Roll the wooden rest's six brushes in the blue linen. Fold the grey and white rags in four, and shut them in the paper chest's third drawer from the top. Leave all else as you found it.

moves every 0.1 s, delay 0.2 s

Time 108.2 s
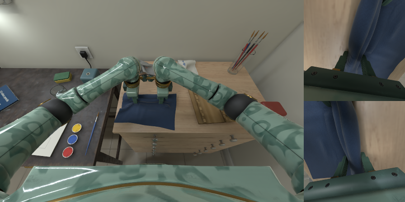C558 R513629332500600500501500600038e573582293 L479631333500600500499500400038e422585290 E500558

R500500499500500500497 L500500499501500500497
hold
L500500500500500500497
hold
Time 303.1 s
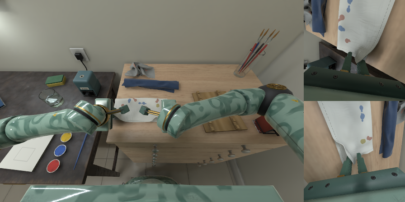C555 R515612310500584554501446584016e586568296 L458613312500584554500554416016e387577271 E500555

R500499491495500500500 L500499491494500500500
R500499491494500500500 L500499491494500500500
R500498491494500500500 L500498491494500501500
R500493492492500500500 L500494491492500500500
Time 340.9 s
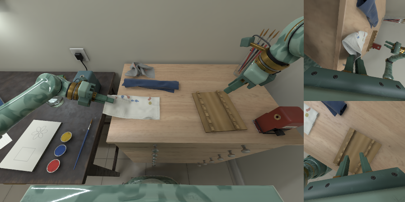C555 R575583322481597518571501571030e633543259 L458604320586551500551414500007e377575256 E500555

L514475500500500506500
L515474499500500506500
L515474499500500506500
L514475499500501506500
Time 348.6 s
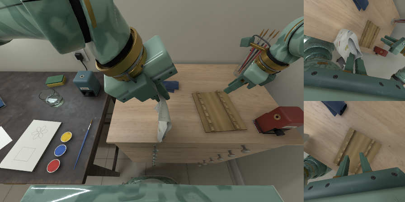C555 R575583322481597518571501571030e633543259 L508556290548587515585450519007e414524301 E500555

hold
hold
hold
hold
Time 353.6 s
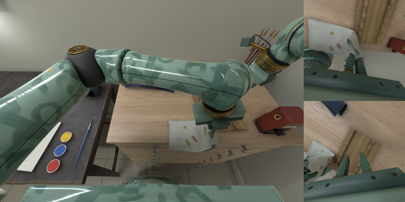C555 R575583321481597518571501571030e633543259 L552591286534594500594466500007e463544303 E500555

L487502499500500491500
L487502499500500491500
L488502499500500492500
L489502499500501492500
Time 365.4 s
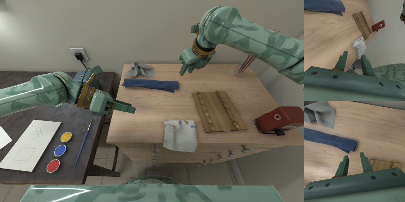C555 R536585349489596528592499538033e602546294 L483587302583555506543443430039e373556265 E500555

R474514517502508500500 L487493511513509497500
R474514516501508500500 L486493511514509497503
R474514516501508501500 L487493511514509498500
R475515517502508501500 L487493511514509498500
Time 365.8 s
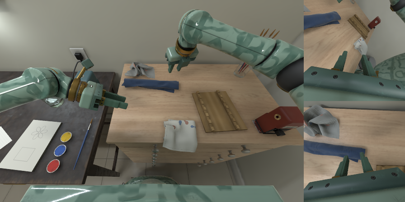C555 R525589356492595530596499527033e589547300 L477584306586551505531457415042e371556261 E500555

R475515517502508500500 L487493511514509498500
R474515516501508500500 L487493511513509497504
R474514516501508501500 L487493511513509497500
R475514517502508501500 L487493511514509498500
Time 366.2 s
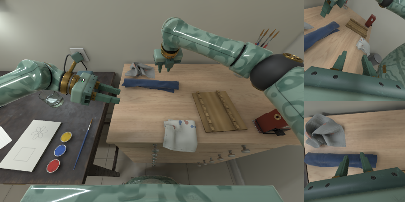C555 R514596364496595532599499515033e576549304 L471581311588547504518474405045e370556259 E500555

R475514517502508501500 L487493511514509498500
R476514515501507500500 L488493510512508498500
R485509509501504500500 L492495506508505498500
hold
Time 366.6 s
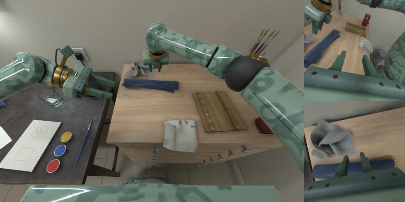C555 R504602371499594533600500503033e559551305 L466578316590544501504493400049e371558259 E500555

hold
R501499500 L501500499
hold
hold
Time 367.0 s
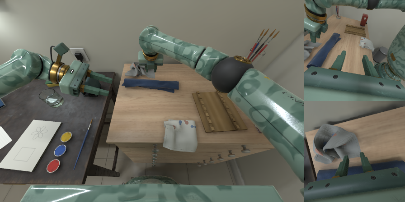C555 R500604373500594534600500500033e552552305 L464577317591542500499500400049e371558259 E500555

hold
hold
hold
R500499501 L501499499
hold
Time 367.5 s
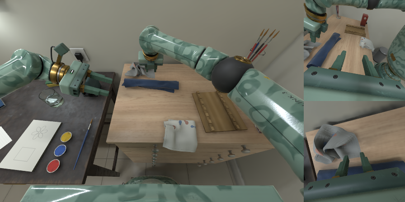C555 R500604373500594534600500500033e552552305 L464577317591542500500500400049e371558259 E500555

hold
hold
R500506501
R499513503
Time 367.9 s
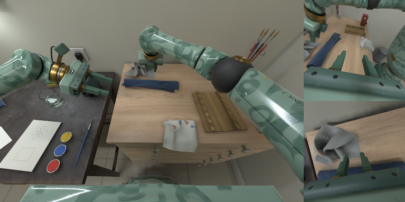C555 R500604374500594534600500500033e552551305 L464577317591542500500500400049e371558259 E500555

R499516505
R499515505
R499512502
R500509500
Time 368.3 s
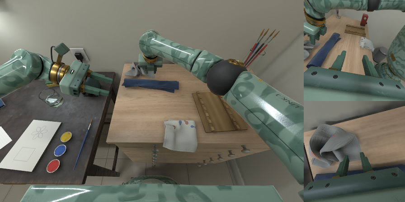C555 R500609376500594534600500500033e549553304 L464577317591542500500500400049e371558259 E500555

R500507500
R500507500
R500505499
hold
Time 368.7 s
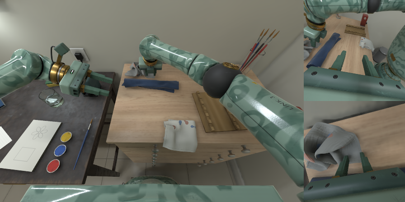C555 R499613376500594534600500500033e547555303 L464577317591542500500500400049e371558259 E500555

R500499499500500500497
R500499500500500500496
R500499500
R500499500500500500503
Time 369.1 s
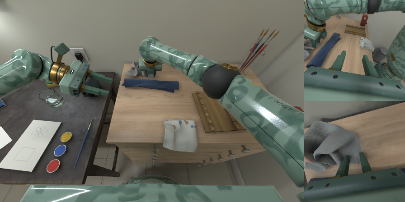C555 R499614376500594534600500500029e547556303 L464577317591542500500500400049e371558259 E500555

hold
hold
R500500499
hold
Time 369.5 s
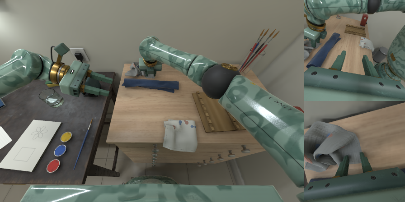C555 R499614376500594534600500500032e547556303 L464577317591542500500500400049e371558259 E500555

R501501499
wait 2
R500502500
hold
R500503499
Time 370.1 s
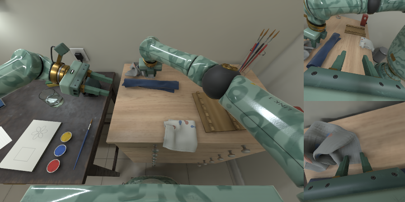C555 R499614376500594534600500500032e547556303 L464577317591542500500500400049e371558259 E500555

hold
hold
R500503500500500500496
hold
hold
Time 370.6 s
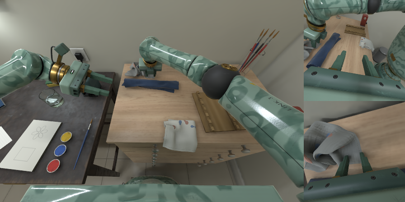C555 R499615376500594534600500500032e547556303 L464577317591542500500500400049e371558259 E500555

hold
R500503499500500500495
hold
hold
hold
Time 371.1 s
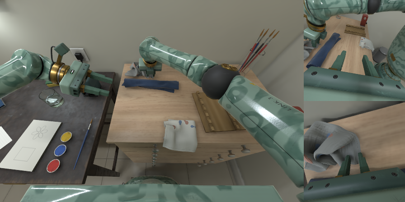C555 R499615376500594535600500500024e547556303 L464577317591542500500500400049e371558259 E500555

R501503499499500500496
hold
hold
hold
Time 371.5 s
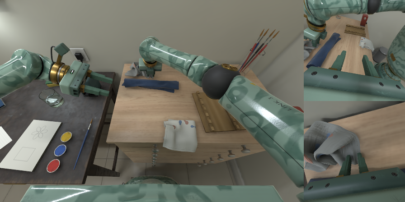C555 R499615376500594534600500500020e547556303 L464577317591542500500500400049e371558259 E500555

R500503500500500500496
hold
hold
hold
R501503500500500500496
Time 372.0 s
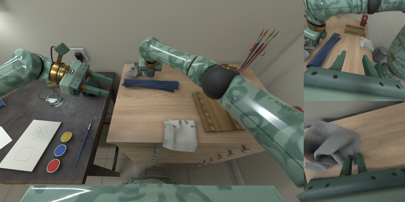C555 R499615376500594534600500500016e547556303 L464577317591542500500500400049e371558260 E500555

hold
hold
hold
R501503499499501500497
hold
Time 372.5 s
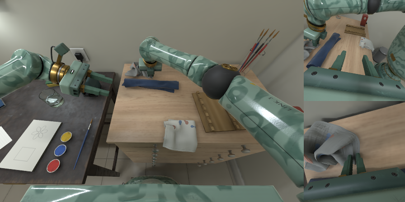C555 R499615376500594535600500500012e547556303 L464577317591542500500500400049e371558259 E500555

R500503500500500500500
hold
R500503499500500500497
hold
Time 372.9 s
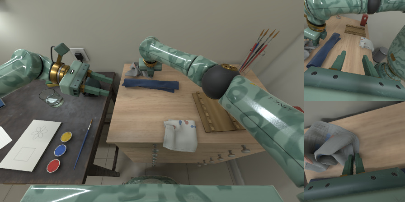C555 R499615376500594534600500499008e547556303 L464577317591542500500500400049e371558259 E500555

R501503500500500500504
hold
R501503499499500500497
R501502499
hold
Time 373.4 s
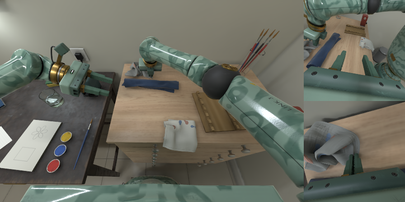C555 R499615376500594535600500500004e547556303 L464577317591542500500500400049e371558259 E500555

R500502500500500500504
hold
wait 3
R499495500
R498489500
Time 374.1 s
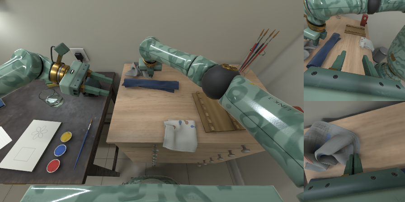C555 R499615376500594534600500500003e547556303 L464577317591542500500500400049e371558259 E500555

R497484501
R497483500
R497483500
R497483501
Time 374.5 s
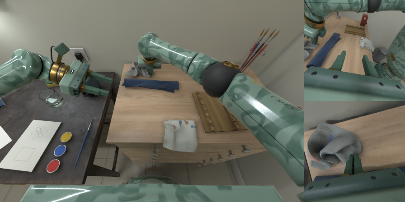C555 R498610376500594534600500500003e546554303 L464577317591542500500500400049e371558259 E500555

R497478501500497499500
R496471500499493498500
R496468500499491498500
R495468500499491498500
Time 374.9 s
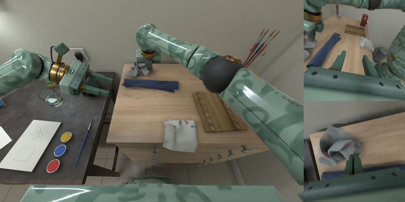C555 R497602377500594534600499503003e545551304 L464577317591542500500500400049e371558259 E500555

R495468500499491498500
R495468500500491497500
R496468500500491497500
R495468500499492498500
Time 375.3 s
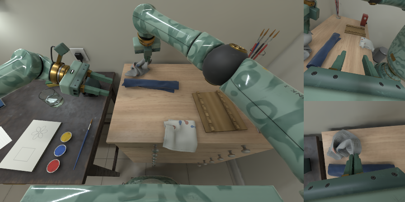C555 R495588377498595532599496516003e543544304 L464577317591542500500500400049e371558259 E500555

R495468500499492498500
R495468500500491498500
R496469500500491498500
R496469500499492498500
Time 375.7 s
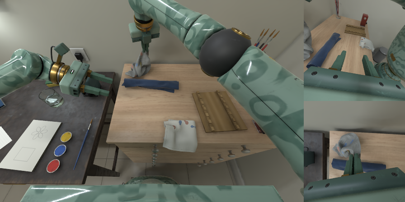C555 R493575377498595531596493528003e538535303 L464577317591542500500500400049e371558259 E500555

R497473498500493498500
R498484497501495498500e485486493
R501495499500498499500e493495496
Re496498498 L501500500
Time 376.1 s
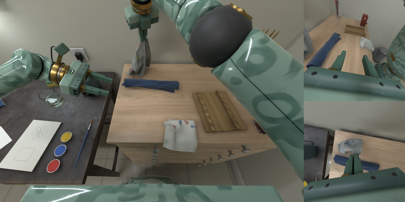C555 R491563377497595531592491539003e529526299 L464577317591542500500500400049e372558260 E500555

hold
hold
hold
hold
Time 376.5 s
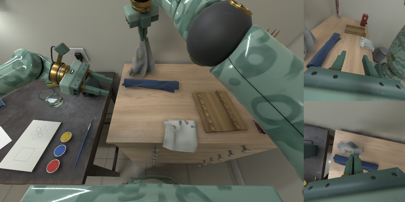C555 R491563376497595530591490539003e527524297 L464577317591542500500500400049e371558259 E500555

hold
hold
hold
hold
